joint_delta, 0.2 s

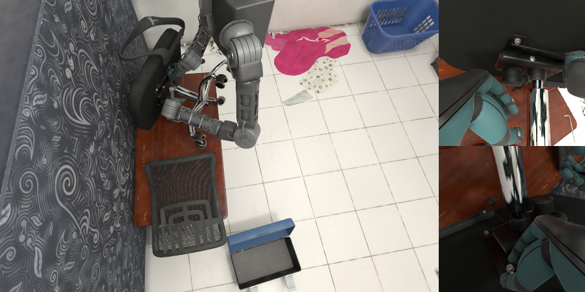R joints -9 10 -58 119 -43 -103 -34, 280 -94 688, 28 -85 -45, 50 53 -69, 10, tips 15 29 124, 15 64 125, 6 43 75, -10 40 66. L joints 2 41 -35 115 64 -73 33, 288 93 667, -69 -38 -62, -73 42 55, 22, tips 15 -29 124, 21 -66 126, 4 -66 125, -12 -66 122. Torso joints 243. Base. Camera 322 795 1839, -12 -32 -94, -95 32 1

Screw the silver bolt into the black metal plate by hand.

R500500500500500500500497t500504500i500496500m500500500r500500500 Lt500500500i500500500m500500499r500501500 B500500500
